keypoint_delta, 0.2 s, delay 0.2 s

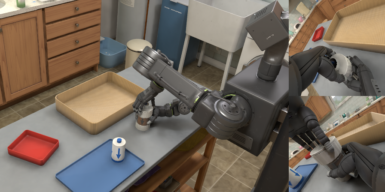R 95 954 1212, -62 28 -73, -76 -1 65, 57, tips 13 5 104, 18 74 105, 4 75 105, -10 76 102, -23 73 92. L 98 896 1219, 14 99 4, 96 -14 26, 65, tips 12 -2 105, 18 -80 105, 3 -81 105, -11 -76 102, -23 -75 92. Base. Camera 1800, 6 56 82, 99 -11 0

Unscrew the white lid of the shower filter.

R499500501489499509512500489t503540491i499482498m500490499r500494501l500499500 L508500493432502560532497479t503461493i499528498m500514499r500505500l500500500 B500500500
